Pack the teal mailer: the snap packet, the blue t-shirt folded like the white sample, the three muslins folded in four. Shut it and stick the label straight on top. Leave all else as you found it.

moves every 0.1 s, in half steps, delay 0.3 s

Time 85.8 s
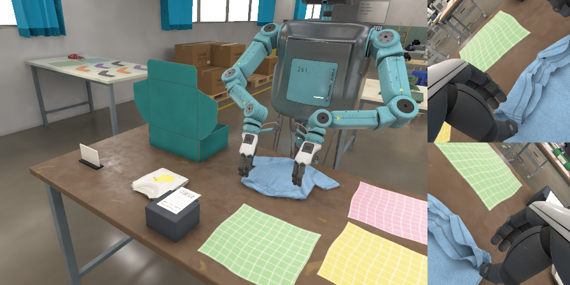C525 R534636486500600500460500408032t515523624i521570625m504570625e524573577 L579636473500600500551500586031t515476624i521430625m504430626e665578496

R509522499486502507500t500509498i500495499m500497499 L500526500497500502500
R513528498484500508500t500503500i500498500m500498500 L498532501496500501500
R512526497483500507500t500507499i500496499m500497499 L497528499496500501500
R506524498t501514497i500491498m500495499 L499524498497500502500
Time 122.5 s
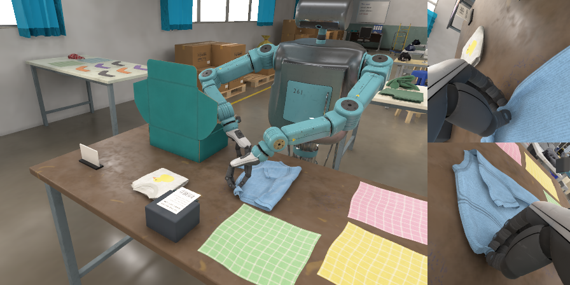C525 R534647525503600497562496421000t516541622i521556624m505556624e497581610 L525647476490597477598505478000t515459622i520444624m504443624e619582496

R515448490505494504500m500498500 L505486497501502502500t501496499i500504499m500501500
R522448485505494504500 L505484497501504502500t500500501i500501500m500499500
R528452481502494503500e496480466 L507486496501504502500
R535456476502494503500i500492497 L508488494i500502500
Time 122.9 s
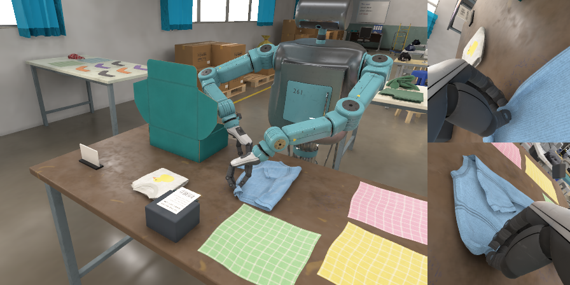C525 R535642524501600498564498423000t516542622i521556624m505556623e496579609 L525646475489597478597506478000t515459622i521444624m504444624e620582495

R539462476505494504500t501509497m500498499 L510488490501502502500t500498500m500501501
R544466473505494504500 L510490490501504504500m500501500
R547472470504494502500 L512492492i500502499
R549480469502494503500 L512494492501502502500t500497499i500503499m500502499
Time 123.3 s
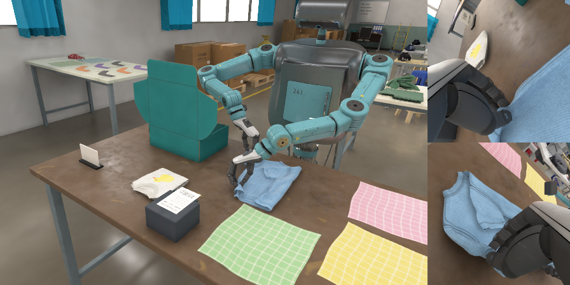C525 R540631521499600501567501426000t516541622i521555624m505555624e495575602 L527643474488597479597507476001t515460623i521444624m504443624e623581493

R551486468502494503500 L510494490501504502500
R551494468503494505500 L512496489501504502500m500501500
R548502467505494504500 L513498491501502502500
R548508467504494502500 L513500491501502502500
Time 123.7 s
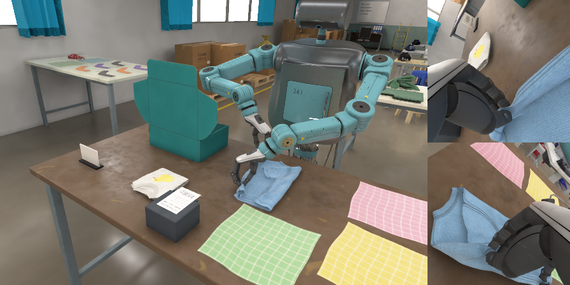C525 R550625515496600504570505429000t516542622i521556624m505554624e498574590 L529641473486597480596509474000t515460623i521445624m504444624e626581490

R546516471502494503500 L512504489501504502500
R543524474502494503500 L510506493501504502500
R539532476502494503500 L510506493501504502500
R534536479502494503500e531508464 L507506493
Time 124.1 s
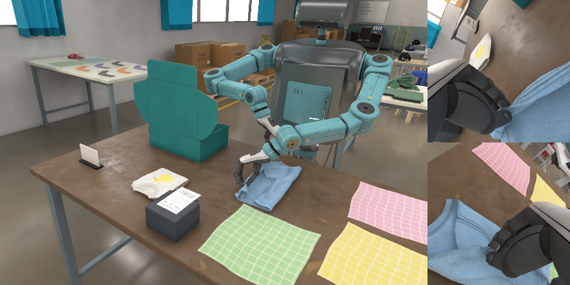C525 R560625508493600507573510432000t516542622i521556624m504554624e504575578 L531640470484597481595510472000t515460623i521445624m504445624e629582488

R528542484503494505500 L507508493501502502500
R521544488503494505500 L505512497502502503500
R514550493502494503500 L505514497502504503500
R508542494502496503500 L502510499
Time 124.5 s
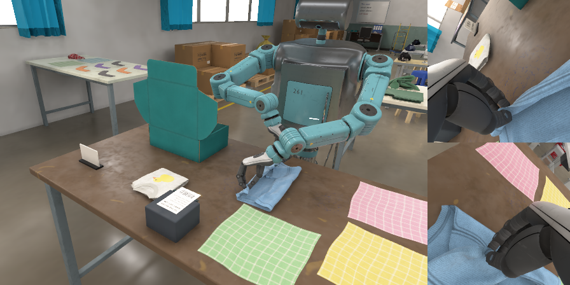C525 R569632503490599508576513436000t516542622i521556624m504554624e511577570 L533641469482597482594512469000t515460623i521445624m504445624e631583488

R503524498501498502500
R502506499 L500502500
hold
hold
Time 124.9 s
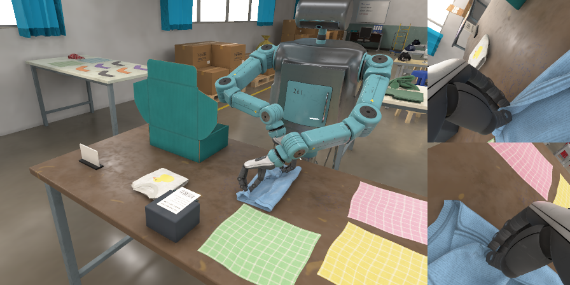C525 R572641501487599511577517439000t516542622i521556624m505554624e516581566 L534644468480597483593514467000t515460623i521445624m504445624e631585489

R504500509498500497500 L506500508
R508500516496500493500 L511502517
R512502521494500492500 L513502520
R513502520494500492500 L513500520
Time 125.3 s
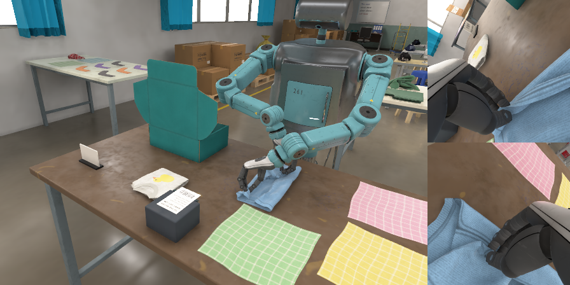C525 R572642501487599510578517439000t516542622i521556624m504554623e517581566 L534644468480597483593514467000t515460623i521445624m504445624e631585489

R512500521496500493500 L513500520e521496488
R511500519496500493500 L512502518
R508502512t500503499i500496499m500502501 L508500512t500501500i500499500m500498500
Rt500493501i500505500m500508501 Lt500508501i500493501m500493501
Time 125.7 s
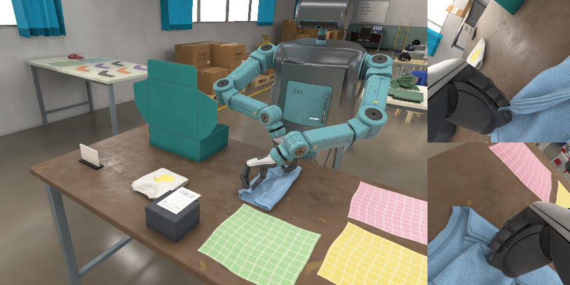C525 R575642505492600506579510439000t516542622i521556624m505554623e514584570 L537644473480596483593514467000t515460623i521445624m504445624e636586487

R500500500t499487502i500510501m500511502 L500500500t500512501i500489501m500489501
Rt499486502i500511501m500510501 Lt500511501
Ri500507501
hold
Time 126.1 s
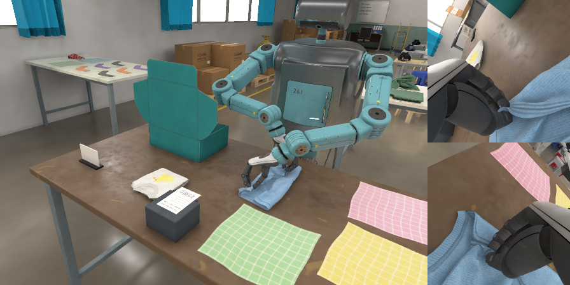C525 R576642507494600505579507439004t516539623i521557624m504559624e513585572 L538644474480596483593514467007t515464624i521441625m504441625e638585486

Rt500499500
R502500499499500498500
R508500494497502495500 L506500494498500494500
R514500488496504493500 L512500485498500487500
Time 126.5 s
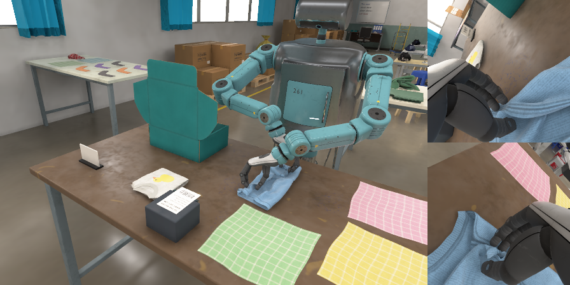C525 R576642507494600505579507439024t515527624i521566625m504567625e513585572 L538644475480597483593514467023t515472624i521434626m504434625e638585486

R519500485493504493500 L515500480499500484500
R519498485493504493500 L517498482498498482500
R519498485493504493500 L517498482498498482500
R519500485493506490500 L515498483499498484500
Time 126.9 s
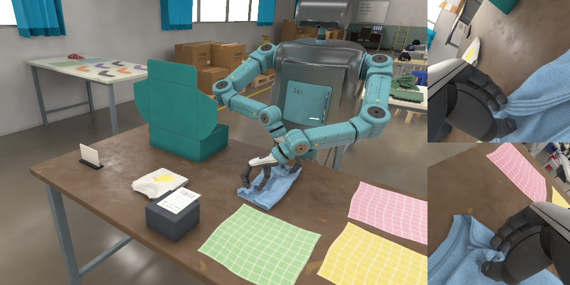C525 R578642505498600502578503437024t515527624i521566625m504567625e514586573 L540644473486597482594508467023t515472624i521434626m504434625e637584485

R519500485493506490500 L515500483499500484500
R516496484493506493500 L515496483500498486500
R507476488500512500500 L513476487501490494500
R497454492506520506500 L512456492506484506500
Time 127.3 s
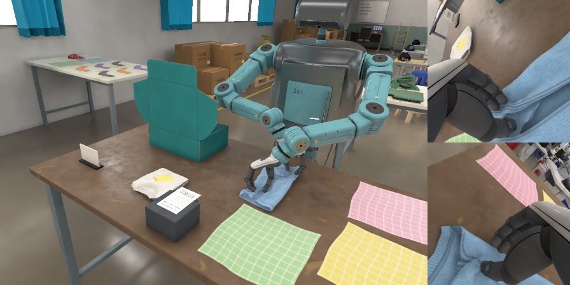C525 R583642502504600497575495434024t515527624i521566625m504567625e515588573 L544644469498598481595496468023t515472624i521434626m504434625e635581485

R491442494507522507500 L511448495508480512500
R487444495507524507500t500497500i500503500m500503500 L513448494508478512500t500503500i500498500m500498500
R469460494505526504500t500496500i500504500m500504500 L519462489510474510500t500504500i500496500m500496500
R451476495502528499500e475486517 L528478484512472507500t500504500e544490482
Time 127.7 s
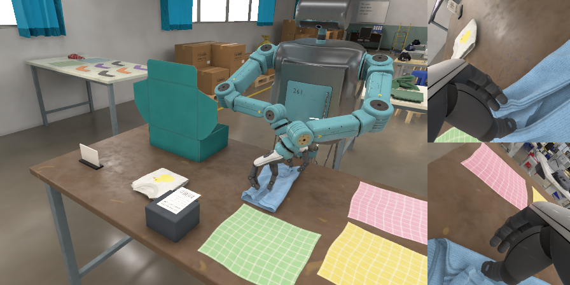C525 R583636499503600497568496427024t515527624i521566625m504567625e516588571 L547638466501599484597495476023t515472624i521434626m504434625e636578483

R439486495499530496500e470492530 L533488480512472504500
R439486495499530496500 L531486479512472504500
R439488495498530497500 L533486478513472505500
R439488495498530497500 L534486479512472504500
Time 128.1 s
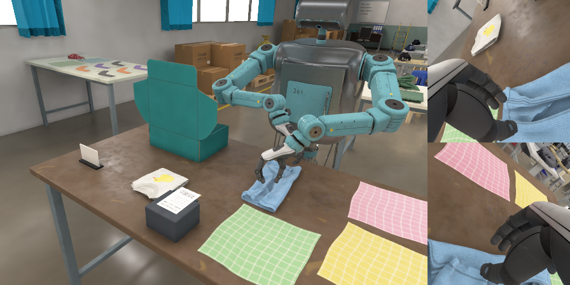C525 R576628498502600500552499415031t515524624i521570625m504570625e513584571 L552631464497600491600502494031t515476624i521430626m504430625e646575479

R439488495499530496500 L534488479512470504500
R440486497499530496500 L533486480512470504500
R442486496498530497500 L534486479512472504500
R441488492498530497500 L530488480511474505500
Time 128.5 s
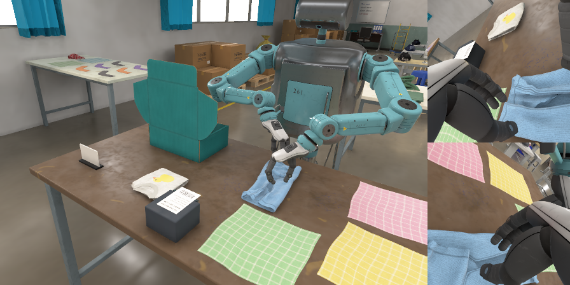C525 R563625497505600498532496405032t515523624i521570625m504571625e508583578 L559628460495600499599505516032t515477624i521430626m504430625e654575476

R444502470499530496500 L512500489508478504500
R449516450501528494500 L493510497507482503500
R454524439501528494500 L484516501507484503500
R455524437498528494500e522504468 L482516502505484504500
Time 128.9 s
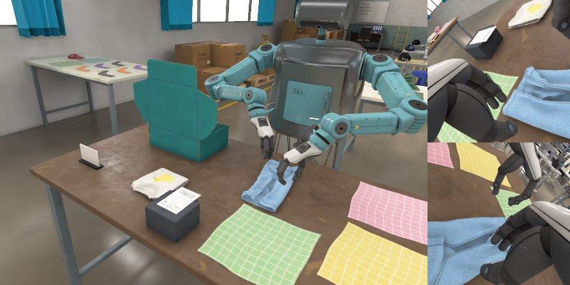C525 R550623496507600495510494401032t515523624i521570625m504571625e505583583 L565625456491599506593506536032t515477624i521430626m504430625e662575475

R453524438498528494500e522502465 L482516502505484504500
R456522443499526496500 L484516501505486504500
R473514463499516498500 L491510501502492503500
L497502499
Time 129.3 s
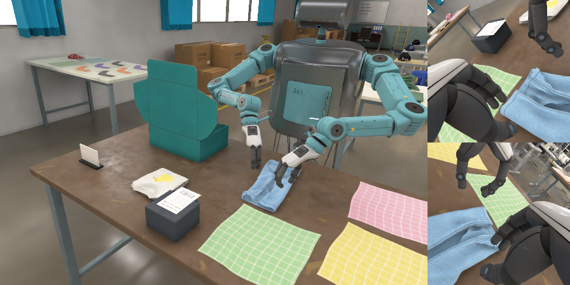C525 R540627483511599494489495401032t515523624i521570625m504571625e508584578 L561628456488599509588507548032t515477624i521430626m504430625e661577476

R499500498
hold
hold
R499512481499504498500t501499500i500501500m500501500 L489512491502494499500t500501500i500499500m500499500
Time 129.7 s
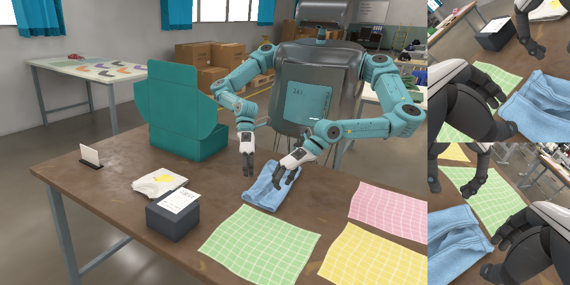C525 R535630476512599493479495402032t515523624i521570625m504571625e512584574 L560630456486598510585507552032t515477624i521430626m504430625e659579477

R497522463499506496500 L478524479504490499500
R496530455501508494500 L472530473504488499500
R495528453499508496500 L472530473503488498500
R495528453499508496500 L473530475502488499500
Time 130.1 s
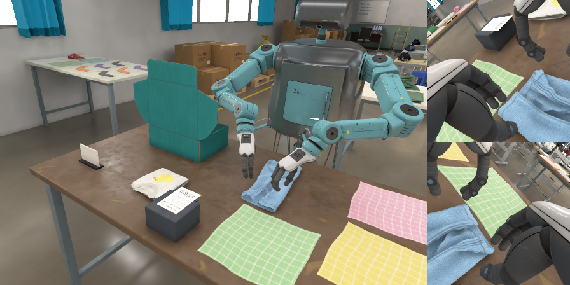C525 R535632474513599492478495403033t515523624i521571625m504571625e513585572 L558631455486598510584507554032t515477624i521429626m504429625e658579478

R495530457499506496500 L474530476502488499500
R496536473499504498500 L484536484502492499500
R499540491 L494540494
R500532500 L498532501
